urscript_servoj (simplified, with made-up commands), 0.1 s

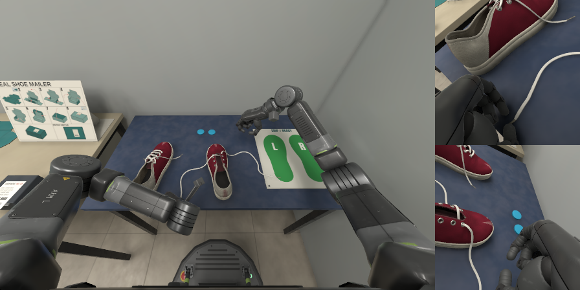R joints 58 26 -35 79 71 -84 -29, 559 -130 151, -7 4 -100, 47 88 0, 5, tips 18 32 106, 18 62 108, 6 43 74, -10 40 66, -22 39 60. L joints 68 30 -114 129 32 -114 173, 308 156 0, 19 -10 -98, -47 -88 0, 5, tips 17 -33 107, 18 -62 108, 6 -43 74, -10 -40 66, -21 -39 60. Torso joints 275. Base. Head 0 46. Camera 100 0 602, 66 0 -75, 0 -100 0
right: servoj([1.0040, 0.4494, -0.6116, 1.3811, 1.2367, -1.4729, -0.4977])
right: rq_move(241)
right: set_thumb([0.018, 0.032, 0.106])
right: set_index([0.018, 0.062, 0.108])
right: set_middle([0.006, 0.043, 0.074])
right: set_ring([-0.010, 0.040, 0.066])
right: set_little([-0.022, 0.039, 0.060])
left: servoj([1.1818, 0.5284, -1.9901, 2.2584, 0.5538, -1.9821, 3.0123])
left: rq_move(242)
left: set_thumb([0.017, -0.033, 0.107])
left: set_index([0.018, -0.062, 0.108])
left: set_middle([0.006, -0.043, 0.074])
left: set_ring([-0.010, -0.040, 0.066])
left: set_little([-0.021, -0.039, 0.060])
set_torso([0.275])
set_base([0.000, 0.000, 0.0000])
set_head([-0.0006, 0.8000])

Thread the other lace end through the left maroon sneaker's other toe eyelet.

right: set_middle([0.006, 0.043, 0.073])
right: set_ring([-0.010, 0.040, 0.065])
right: set_little([-0.021, 0.039, 0.060])
left: servoj([1.2257, 0.5524, -1.9717, 2.3328, 0.5724, -2.0055, 2.9672])
left: rq_move(241)
left: set_thumb([0.017, -0.032, 0.107])
left: set_index([0.018, -0.061, 0.108])
left: set_middle([0.006, -0.044, 0.074])
left: set_ring([-0.010, -0.041, 0.066])
set_base([0.000, 0.000, -0.0003])
